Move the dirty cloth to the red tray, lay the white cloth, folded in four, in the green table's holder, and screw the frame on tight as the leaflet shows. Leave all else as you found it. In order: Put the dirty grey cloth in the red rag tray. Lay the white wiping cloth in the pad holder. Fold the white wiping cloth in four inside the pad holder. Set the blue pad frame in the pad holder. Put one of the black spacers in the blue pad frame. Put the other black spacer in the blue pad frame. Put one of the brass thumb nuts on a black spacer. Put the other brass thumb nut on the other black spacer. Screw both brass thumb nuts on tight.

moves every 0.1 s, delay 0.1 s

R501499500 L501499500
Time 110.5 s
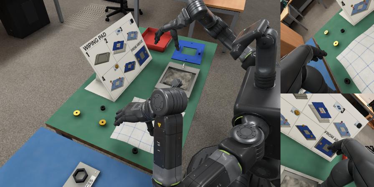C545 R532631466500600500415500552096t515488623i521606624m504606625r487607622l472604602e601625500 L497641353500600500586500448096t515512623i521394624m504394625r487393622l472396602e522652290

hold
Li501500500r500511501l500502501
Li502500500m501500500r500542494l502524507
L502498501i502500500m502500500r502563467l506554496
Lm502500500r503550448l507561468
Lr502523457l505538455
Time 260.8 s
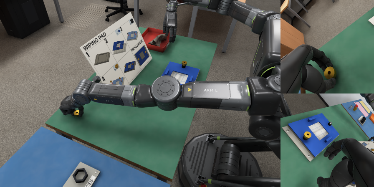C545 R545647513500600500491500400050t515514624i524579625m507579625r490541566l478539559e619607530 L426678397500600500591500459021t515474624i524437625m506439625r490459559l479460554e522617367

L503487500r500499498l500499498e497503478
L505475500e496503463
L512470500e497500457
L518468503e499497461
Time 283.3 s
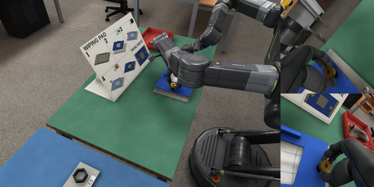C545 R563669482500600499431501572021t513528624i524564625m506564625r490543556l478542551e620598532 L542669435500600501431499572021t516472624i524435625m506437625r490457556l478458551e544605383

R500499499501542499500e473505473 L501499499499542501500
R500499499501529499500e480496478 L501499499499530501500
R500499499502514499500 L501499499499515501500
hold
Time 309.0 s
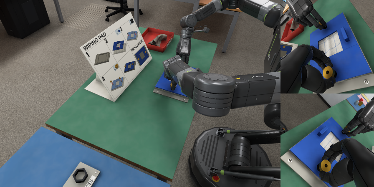C545 R563670482500600500474500403021t514528625i524564625m506563625r490542556l478542551e631600539 L542670435500600500475499403021t516471624i524436625m506435625r490458556l478458551e547591342

R502500499500536500500 L502499500500536500500
R502500498500533501500t505519494i498491497e504466497 L502499500500534500500
R502499498500526501500 L502499500500527500500
R501499498500521500500 L502499500500522500500
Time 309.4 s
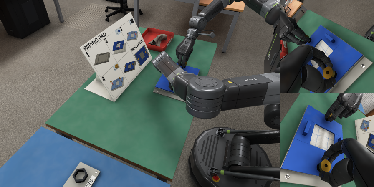C545 R563670482500600500433500426021t514528625i524564625m506563625r490543556l478542551e636590541 L542670435500600500433500426021t516472624i524436625m506436625r490458556l478458551e544600347

R502499498500520500500 L502499500500520500500
R502499498501519500500e496487494 L502499500500520500500e497502520
R502500497501521500500 L502499500499523501500
R502500497500528500500e509537514 L502499500499529501500
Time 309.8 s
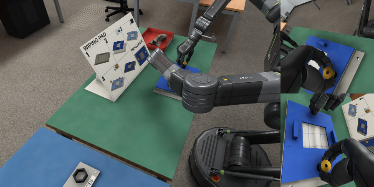C545 R563670482501600500414501449021t514528624i524564625m506563625r490543556l478542551e634579537 L542670435500600501414501449021t516472624i524436625m506436625r490458556l478458551e543602355

R502500498500535501500e507552514 L502499500500535500500
R501499499501541501500e496546505 L502499500499541500500
R501499498501547501500 L502499500499548501500
R500499498501552501500e465517482 L502499500500552501500e504498545
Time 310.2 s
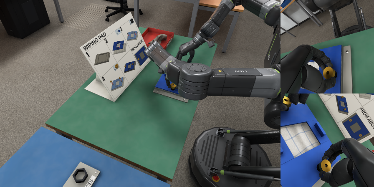C545 R563670482501600500400501501021t514528624i524565625m506564625r490543556l478542551e636596541 L542670435500600500400500501021t517472624i524436625m506436624r490458556l478458551e543603368

R500499498501554501500 L502499500500554501500t499483495m501504498r500499500
R500499498501554501500e455507469 L501499499499554501500e507493535
R499499498501554500500e456504465 L501499500499554501500
R499499498501550500500 L501499500499550501500
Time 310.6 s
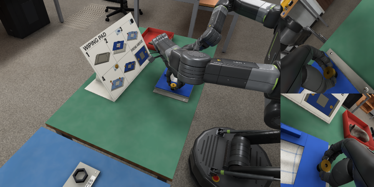C545 R563670482500600499431501572021t514528624i524565625m506563625r490543556l478542551e621601533 L542670435501600501431500572022t518472624i524436625m506436624r490457556l478458551e545602384

R499499498501541500500e472499472 L501499500499542501500
R499499499501528500500t506519495e480488478 L501499500499530501500t497483495
R499498499502514500500 L502499500500515501500
hold
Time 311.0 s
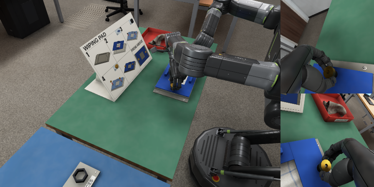C545 R563670481500600499477501597021t514528624i524565625m506564625r490543556l478542551e609601522 L542670435501600500477500597022t518471624i524435625m507435624r490457556l478458551e546599389

hold
R499499500500497500500t505516496i499493498m499495498 L501499499500497501500t497487496i498507498m500504499
R499499499500492500500t502506499i500497500m500498500 L501499499500493501500t499495499i499503500m500502500
R499498499500484500500t500499500i500501500m500501500 L501499499500484501500t500501500i500499500m500499500
